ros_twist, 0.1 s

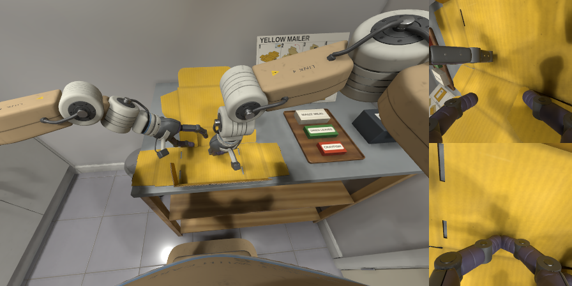R 425 -52 838, 32 7 -94, -20 98 0, 0, tips 0 -5 144, 0 4 145. L 452 24 880, 18 -71 -68, 10 70 -71, 52, tips 0 34 146, 0 -34 146. Base. Head -5 52. Camera 102 -5 1304, 62 -5 -79, -8 -100 0

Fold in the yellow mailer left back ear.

right_twist: {linear: {x: 0.000, y: 0.000, z: 0.000}, angular: {x: 0.00, y: 0.00, z: 0.00}}
right_gripper: {position: 0.000}
right_thumb: {thumb_x: 0.000, thumb_y: 0.000, thumb_z: 0.000}
right_index: {index_x: 0.000, index_y: 0.000, index_z: 0.000}
left_twist: {linear: {x: -0.081, y: 0.105, z: 0.048}, angular: {x: -0.12, y: -0.17, z: -0.51}}
left_gripper: {position: 0.052}
left_thumb: {thumb_x: 0.000, thumb_y: 0.000, thumb_z: 0.000}
left_index: {index_x: 0.000, index_y: 0.000, index_z: 0.000}
cmd_vel: {linear: {x: 0.000, y: 0.000}, angular: {z: 0.00}}
head: {pan: 0.00, tilt: 0.00}
